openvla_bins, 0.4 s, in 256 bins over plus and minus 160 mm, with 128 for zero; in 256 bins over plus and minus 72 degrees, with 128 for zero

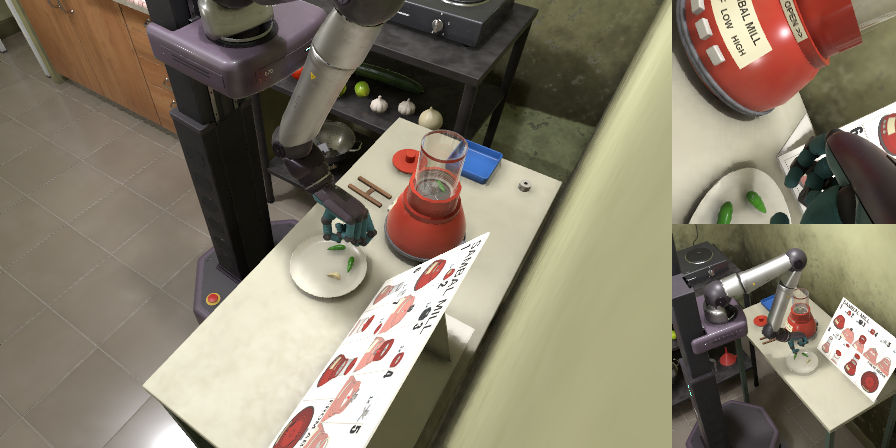R 22 45 946, -4 91 41, 95 16 -26, 13, tips 17 27 106, 17 67 108, 7 44 74, -10 40 66, -21 39 60. Base. Camera 803, 0 -64 -77

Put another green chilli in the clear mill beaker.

133 156 142 128 128 128 29 128 129 128 128 127 127 128 128 128 128 128 128 128 128 128 128 128 128
